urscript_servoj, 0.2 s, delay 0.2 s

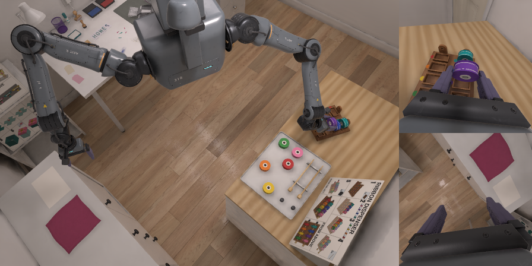R joints 39 134 -81 127 -39 3 -88, 151 -613 350, 13 -11 -99, -5 -99 11, 94. L joints 27 59 -67 76 -43 -74 -8, 383 627 108, 8 82 -56, 99 -10 0, 56. Torso joints 768. Base. Camera 796 -177 1472, -43 9 -90, 38 92 -9
servoj([0.6858, 2.3399, -1.4076, 2.2083, -0.6794, 0.0570, -1.5293]) # right
rq_move(0) # right
servoj([0.4795, 1.0336, -1.1609, 1.3301, -0.7473, -1.2985, -0.1429]) # left
rq_move(102) # left
set_torso([0.768])
set_base([0.000, 0.000, 0.0000])

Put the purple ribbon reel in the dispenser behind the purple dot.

servoj([0.4911, 1.0175, -1.1977, 1.2999, -0.7047, -1.2830, -0.1589]) # left
rq_move(118) # left
